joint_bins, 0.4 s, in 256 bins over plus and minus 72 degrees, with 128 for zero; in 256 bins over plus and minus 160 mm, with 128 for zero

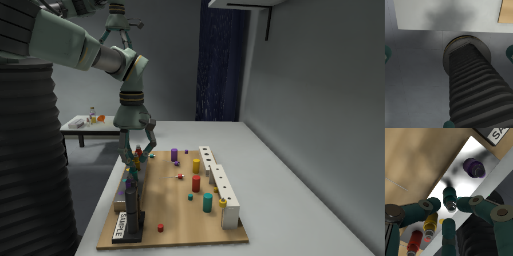R joints 1 87 -21 121 103 -92 -92, 305 -472 109, -3 -4 -100, -90 44 1, 24, tips 0 -20 146, 17 10 146, -17 10 146. L joints 106 10 -85 92 -114 119 -46, 452 -25 360, 0 0 -100, 0 -100 0, 142, tips 0 82 147, 71 -41 147, -71 -41 147. Torso joints 482. Base. Camera 76 -1011 400, 58 74 -33, 79 -61 4

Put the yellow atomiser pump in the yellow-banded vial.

132 126 131 95 138 126 114 45 128 128 128 128 128 128 128 128 128 128 128 128 128 128 128 128 255 128 128 128 128 128 128 128 128 128 128 128 128 128
